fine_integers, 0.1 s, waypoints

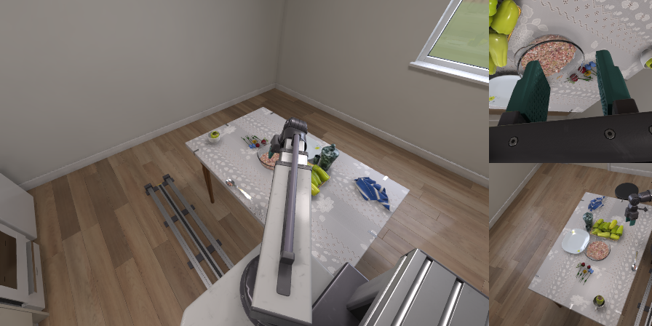R 400 -382 307, 32 2 -95, 64 73 23, 47. Base. Camera 17 119 893, 54 -44 -72, -64 -77 0
39952,-38241,30711,10378,26445,1981,4660,0,0,0

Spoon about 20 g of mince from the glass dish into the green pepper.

42992,-37000,31452,13568,23927,3524,4660,-1,0,0
